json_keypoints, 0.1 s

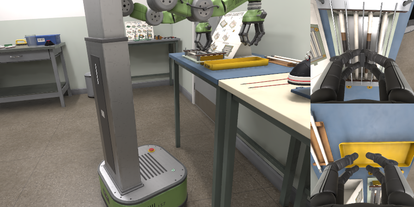R 523 -280 934, 0 0 -100, -94 35 0, 17, tips 18 -16 146, 18 16 146, -18 17 146, -18 -17 147. L 517 52 888, 1 0 -100, -94 35 0, 5, tips 18 10 146, 18 -11 146, -18 -10 146, -18 11 146. Base. Camera -434 -1000 1055, 46 82 -35, 86 -51 -6
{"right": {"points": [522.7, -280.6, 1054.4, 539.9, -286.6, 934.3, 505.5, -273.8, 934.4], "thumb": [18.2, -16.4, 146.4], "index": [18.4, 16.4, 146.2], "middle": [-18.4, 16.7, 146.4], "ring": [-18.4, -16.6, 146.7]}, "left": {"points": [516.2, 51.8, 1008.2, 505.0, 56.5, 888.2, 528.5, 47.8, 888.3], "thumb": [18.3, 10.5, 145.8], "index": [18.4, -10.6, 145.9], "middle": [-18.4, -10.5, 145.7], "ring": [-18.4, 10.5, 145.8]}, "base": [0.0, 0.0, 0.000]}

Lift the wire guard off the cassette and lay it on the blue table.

{"right": {"points": [522.5, -280.6, 1054.4, 539.8, -286.7, 934.4, 505.3, -273.8, 934.4], "thumb": [18.2, -16.5, 146.4], "index": [18.4, 17.2, 146.2], "middle": [-18.4, 16.8, 146.3], "ring": [-18.4, -16.9, 146.3]}, "left": {"points": [515.9, 51.9, 1010.5, 507.2, 55.6, 890.5, 525.9, 48.7, 890.6], "thumb": [18.3, -20.3, 126.4], "index": [18.4, 30.7, 115.7], "middle": [-18.4, 32.3, 115.1], "ring": [-18.4, -31.5, 114.6]}}
